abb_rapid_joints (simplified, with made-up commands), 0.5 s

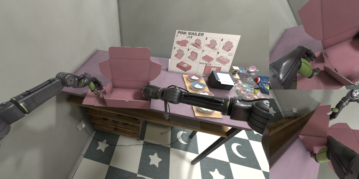R joints 72 34 -98 89 32 -23 -8, 584 -66 827, 72 -8 -69, 12 99 0, 7, tips 18 42 123, 21 63 124, 4 64 124, -12 65 122, -28 66 109. L joints 58 49 -66 76 79 -41 25, 587 249 837, -2 -41 -91, -100 5 0, 35, tips 14 -21 124, 21 -71 125, 4 -71 126, -13 -72 122, -27 -75 109. Torso joints 394. Base. Head 3 46. Camera 77 5 1368, 71 3 -71, 5 -100 0
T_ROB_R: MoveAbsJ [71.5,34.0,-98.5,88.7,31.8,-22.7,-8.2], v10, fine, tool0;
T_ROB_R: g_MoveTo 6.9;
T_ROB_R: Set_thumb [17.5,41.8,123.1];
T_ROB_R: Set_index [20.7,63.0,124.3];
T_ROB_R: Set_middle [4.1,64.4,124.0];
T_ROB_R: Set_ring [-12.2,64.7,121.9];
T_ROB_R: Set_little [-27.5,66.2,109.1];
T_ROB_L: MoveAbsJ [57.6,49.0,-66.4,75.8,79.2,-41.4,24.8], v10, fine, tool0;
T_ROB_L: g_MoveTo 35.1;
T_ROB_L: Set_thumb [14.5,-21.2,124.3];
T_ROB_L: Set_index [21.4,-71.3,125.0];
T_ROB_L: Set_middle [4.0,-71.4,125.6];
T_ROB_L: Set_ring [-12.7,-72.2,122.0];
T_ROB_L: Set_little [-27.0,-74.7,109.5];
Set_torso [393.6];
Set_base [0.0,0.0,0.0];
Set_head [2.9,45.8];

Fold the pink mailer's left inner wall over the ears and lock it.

T_ROB_R: MoveAbsJ [69.2,34.2,-97.1,88.6,28.4,-22.9,-7.6], v20, fine, tool0;
T_ROB_R: g_MoveTo 0.0;
T_ROB_R: Set_thumb [19.0,49.8,120.1];
T_ROB_R: Set_index [20.4,61.6,123.5];
T_ROB_R: Set_middle [4.1,64.2,123.9];
T_ROB_R: Set_ring [-12.1,62.3,121.2];
T_ROB_R: Set_little [-27.6,66.2,109.1];
T_ROB_L: MoveAbsJ [57.6,46.7,-69.6,82.9,67.1,-40.5,41.3], v150, fine, tool0;
T_ROB_L: g_MoveTo 91.8;
T_ROB_L: Set_thumb [14.7,6.9,124.4];
T_ROB_L: Set_index [21.4,-100.0,125.1];
T_ROB_L: Set_middle [4.0,-100.3,125.3];
T_ROB_L: Set_ring [-12.6,-100.4,121.5];
T_ROB_L: Set_little [-27.3,-98.7,105.8];
Set_base [0.1,0.0,0.0];
